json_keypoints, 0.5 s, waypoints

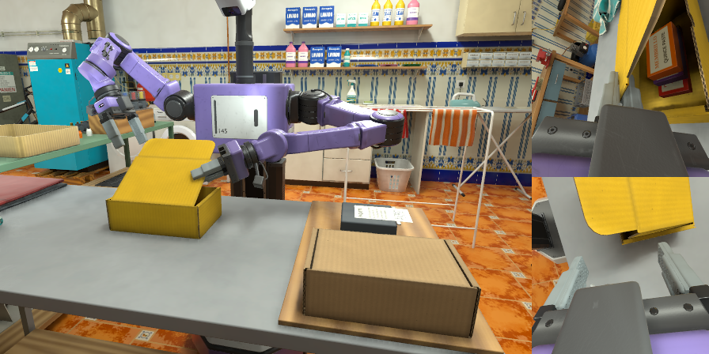R 440 -217 998, 7 43 -90, 100 -4 6, 94. L 516 12 930, 45 -83 -33, -53 5 -85, 8. Base. Camera 1299 374 1166, -94 -22 -27, -23 97 0
{"right": {"points": [432.5, -269.1, 1106.0, 383.6, -215.1, 995.0, 497.1, -219.1, 1001.3]}, "left": {"points": [462.3, 111.9, 970.0, 508.7, 13.0, 918.4, 523.5, 11.6, 941.9]}, "base": [0.0, 0.0, 0.000]}

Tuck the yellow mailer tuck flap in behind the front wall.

{"right": {"points": [444.6, -129.7, 1157.1, 408.1, -112.1, 1030.5, 520.6, -116.1, 1048.9]}, "left": {"points": [462.3, 113.3, 968.4, 511.0, 14.0, 920.9, 521.5, 13.0, 937.8]}}
